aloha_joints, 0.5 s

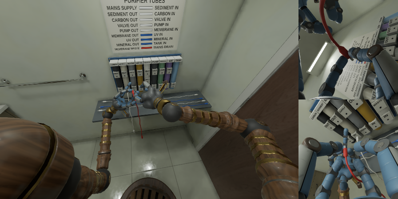R joints 27 69 -89 137 11 -70 -113, 583 193 1178, 67 68 -28, -23 -17 -96, 40, tips 0 -30 179, 30 0 179, 0 30 179, -30 0 179. L joints 84 6 -60 103 133 -73 -80, 616 288 1125, 41 -65 64, 29 -57 -77, 7, tips 0 13 177, 116 0 177, 1 -14 177, -116 0 177. Torso joints 338. Base. Head 15 44. Camera 115 23 1586, 69 19 -70, 26 -97 0
[1.465, 0.112, -1.040, 1.792, 2.329, -1.275, -1.401, 0.04, 0.000, 0.013, 0.177, 0.116, 0.000, 0.177, 0.001, -0.014, 0.177, -0.116, 0.000, 0.177, 0.471, 1.196, -1.547, 2.388, 0.187, -1.213, -1.970, 0.21, 0.000, -0.030, 0.179, 0.030, 0.000, 0.179, 0.000, 0.030, 0.179, -0.030, 0.000, 0.179, 0.338, 0.000, 0.000, 0.000, 0.263, 0.766]

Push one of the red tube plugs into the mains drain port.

[1.436, 0.148, -1.040, 1.756, 2.366, -1.294, -1.456, 0.00, 0.001, -0.004, 0.167, 0.116, 0.000, 0.177, -0.002, 0.010, 0.161, -0.116, 0.000, 0.177, 0.445, 1.143, -1.568, 2.334, 0.129, -1.151, -1.942, 0.20, 0.000, -0.030, 0.179, 0.030, 0.000, 0.179, 0.000, 0.030, 0.179, -0.030, 0.000, 0.179, 0.338, 0.000, 0.000, 0.000, 0.261, 0.767]
